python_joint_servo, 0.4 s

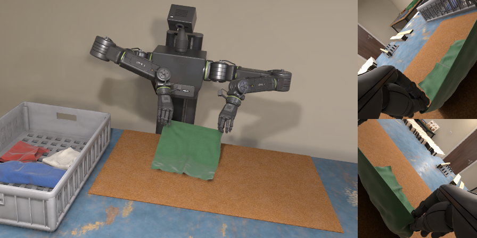R joints 115 25 -109 121 62 -63 86, 470 15 144, 7 3 -100, 94 34 8, 0, tips 9 38 105, 19 42 105, 1 42 107, -10 38 102, -23 40 92. L joints 110 77 -105 129 72 -57 39, 469 248 144, 7 -3 -100, -94 33 -8, 0, tips 13 -38 105, 21 -38 104, 6 -41 107, -11 -38 103, -24 -40 92. Torso joints 623. Base. Camera 1873 167 807, -91 -7 -41, -12 99 10
right.servo_j([2.007, 0.441, -1.899, 2.106, 1.085, -1.101, 1.509])
right.gripper.move(0.000)
right.move_thumb(0.009, 0.038, 0.105)
right.move_index(0.019, 0.042, 0.105)
right.move_middle(0.001, 0.042, 0.107)
right.move_ring(-0.010, 0.038, 0.102)
right.move_little(-0.023, 0.040, 0.092)
left.servo_j([1.922, 1.352, -1.827, 2.250, 1.255, -0.988, 0.675])
left.gripper.move(0.000)
left.move_thumb(0.013, -0.038, 0.105)
left.move_index(0.021, -0.038, 0.104)
left.move_middle(0.006, -0.041, 0.107)
left.move_ring(-0.011, -0.038, 0.103)
left.move_little(-0.024, -0.040, 0.092)
torso.move(0.623)
base.move(0.000, 0.000, 0.000)

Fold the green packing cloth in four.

right.servo_j([1.998, 0.423, -1.922, 2.155, 1.079, -1.117, 1.565])
right.move_thumb(0.015, 0.064, 0.093)
right.move_index(0.016, 0.028, 0.099)
right.move_middle(0.004, 0.032, 0.102)
right.move_ring(-0.010, 0.039, 0.102)
left.servo_j([1.898, 1.386, -1.846, 2.312, 1.222, -1.006, 0.703])
left.move_thumb(0.014, -0.056, 0.096)
left.move_index(0.016, -0.029, 0.099)
left.move_middle(0.004, -0.033, 0.102)
left.move_little(-0.023, -0.040, 0.092)
torso.move(0.624)
